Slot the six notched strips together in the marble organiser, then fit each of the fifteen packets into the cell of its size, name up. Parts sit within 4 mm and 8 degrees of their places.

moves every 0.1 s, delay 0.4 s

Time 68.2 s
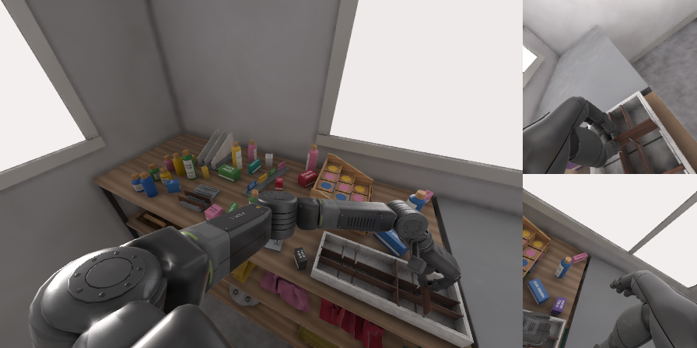C536 R621547308500600500567500574096t515488623i521606624m504606625r487607622l472604602e614531218 L604636312508600495409509540000t515461624i524448625m507447625r490457556l478458551e502586329 E542536

L499502499501499499500
L499502498502499499500
L499502499502500499500
L499502499
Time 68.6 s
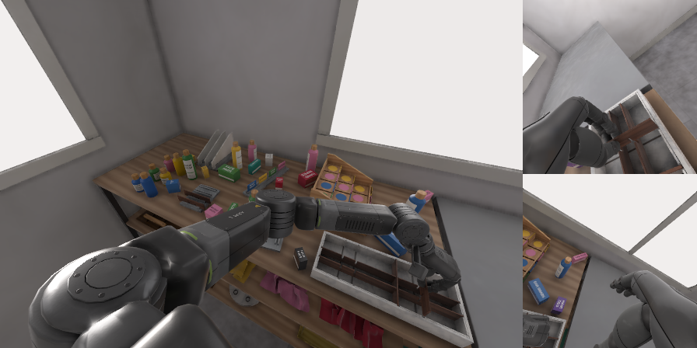C536 R621547308500600500567500574096t515488623i521606624m504606625r487607622l472604602e614531218 L604636311508600500408508539000t515461624i524448625m507447625r490457556l478458551e501586330 E542536

L498502499
L498501499499501500500
L498501499498502501500
L499502499497502501500
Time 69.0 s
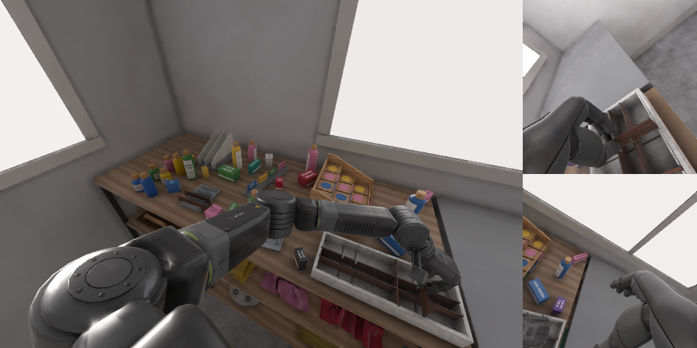C536 R621547308500600500567500574096t515488623i521606624m504606625r487607622l472604602e614531218 L604637311509600502408508538000t515461624i524448625m507447625r490457556l478458551e501586330 E542536

L500502499497502501500
L500503499498501501500
L499504500499500501500
L498504500499499501500
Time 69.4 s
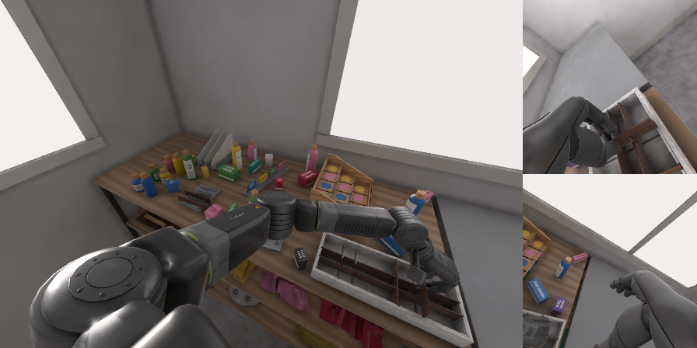C536 R621547308500600500567500574096t515488623i521606624m504606625r487607622l472604602e614531218 L604638311509600500409508540000t515461624i524448625m507447625r490457556l478458551e502587329 E542536

hold
hold
hold
L498502500
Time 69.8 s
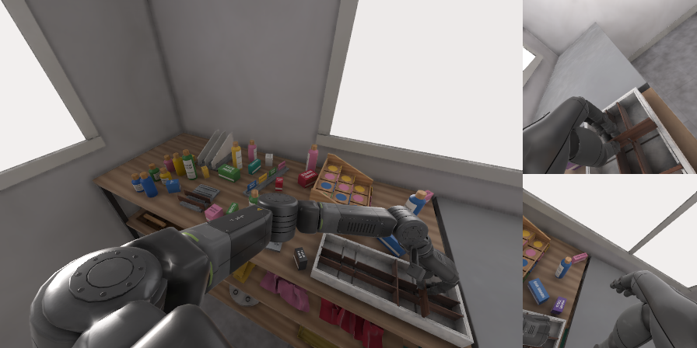C536 R621547308500600500567500574096t515488623i521606624m504606625r487607622l472604602e614532218 L604640311508600498409508541000t515461624i524448625m507447625r490457556l478458551e502587328 E542536

L498503499
L498505499
L498504499
L498505499
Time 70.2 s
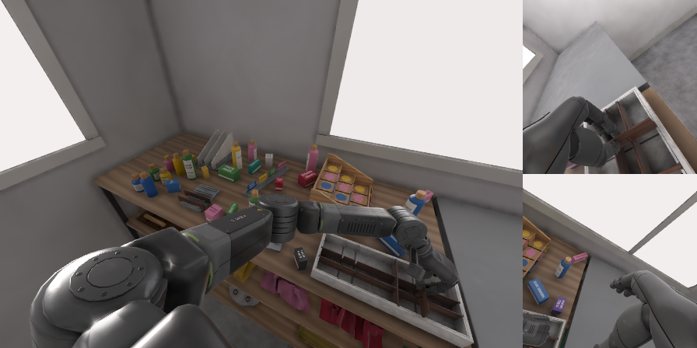C536 R621547308500600500567500574096t515488623i521606624m504606625r487607622l472604602e614532218 L604640311507600497409508540000t515461624i524448625m507447625r490457556l478458551e502587328 E542536

L498505499
L498504499
hold
hold
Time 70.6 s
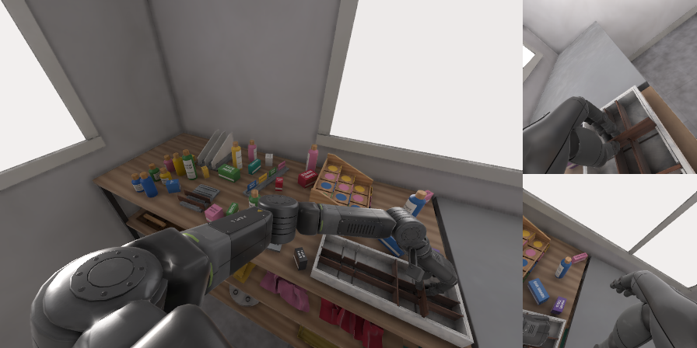C536 R621547308500600500567500574096t515488623i521606624m504606625r487607622l472604602e614532218 L604641311507600497409508540000t515461624i524448625m507447625r490457556l478458551e502588328 E542536

hold
Lt502489496i498506498m499504498
Lt501500500i500501500m500501500
Lt500501500i500499500m500499500
